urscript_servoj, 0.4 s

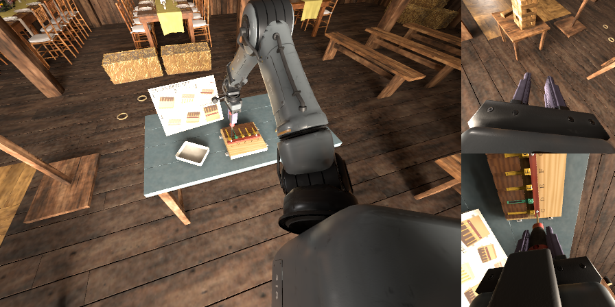R joints -34 132 -49 85 2 39 -96, 282 -741 227, 0 0 -100, -55 84 0, 33. L joints 98 109 -131 75 -14 39 -119, 335 726 171, 76 -21 -62, -27 -96 0, 30. Torso joints 545. Head -80 53. Camera 173 -73 820, 11 -59 -80, -98 -18 0
servoj([-0.5952, 2.2988, -0.8536, 1.4770, 0.0272, 0.6774, -1.6836]) # right
rq_move(166) # right
servoj([1.7129, 1.9065, -2.2785, 1.3124, -0.2386, 0.6859, -2.0796]) # left
rq_move(172) # left
set_torso([0.545])
set_head([-1.3940, 0.9272])

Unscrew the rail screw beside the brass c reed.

servoj([-0.4458, 2.2041, -0.7492, 1.4742, -0.3097, 0.6556, -0.9718]) # right
rq_move(254) # right
servoj([1.7136, 1.9063, -2.2794, 1.3127, -0.2381, 0.6851, -2.0792]) # left
